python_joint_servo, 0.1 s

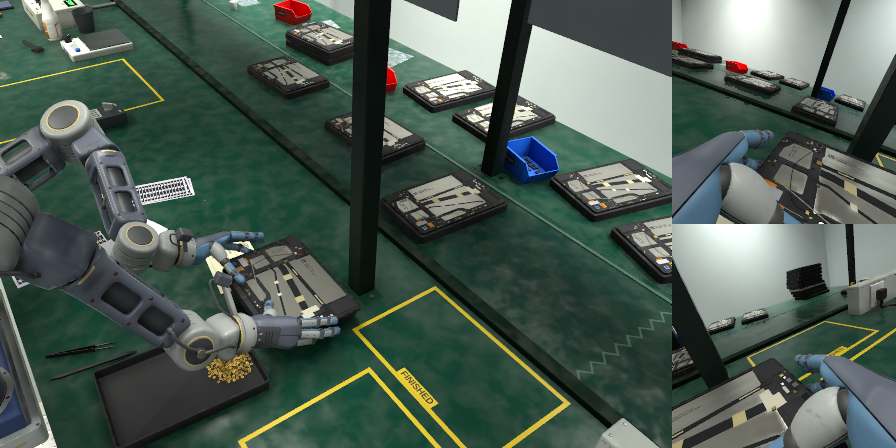R joints 52 34 20 118 -46 -36 88, 736 -354 84, 68 56 -47, 62 -79 -4, 81, tips 15 -10 103, 21 111 91, 3 117 96, -11 82 102. L joints 14 70 79 115 36 -80 0, 731 -191 83, 56 -68 -47, -76 -65 4, 81, tips 10 8 103, 21 -111 91, 4 -118 95, -11 -82 103. Torso joints 350. Camera 390 -988 849, 44 65 -62, 83 -56 0
right.servo_j([0.912, 0.590, 0.352, 2.056, -0.796, -0.634, 1.534])
right.gripper.move(0.081)
right.move_thumb(0.015, -0.010, 0.103)
right.move_index(0.021, 0.111, 0.091)
right.move_middle(0.003, 0.117, 0.096)
right.move_ring(-0.011, 0.082, 0.102)
left.servo_j([0.242, 1.226, 1.378, 2.002, 0.629, -1.405, -0.007])
left.gripper.move(0.081)
left.move_thumb(0.010, 0.008, 0.103)
left.move_index(0.021, -0.111, 0.091)
left.move_middle(0.004, -0.118, 0.095)
left.move_ring(-0.011, -0.082, 0.103)
torso.move(0.350)

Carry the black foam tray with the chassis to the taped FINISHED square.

right.servo_j([0.994, 0.642, 0.363, 1.948, -0.941, -0.596, 1.640])
right.move_thumb(0.009, -0.009, 0.103)
right.move_index(0.021, 0.113, 0.090)
right.move_ring(-0.009, 0.075, 0.103)
left.servo_j([0.113, 1.249, 1.368, 1.885, 0.637, -1.389, -0.043])
left.move_thumb(0.017, 0.009, 0.103)
left.move_ring(-0.009, -0.075, 0.103)
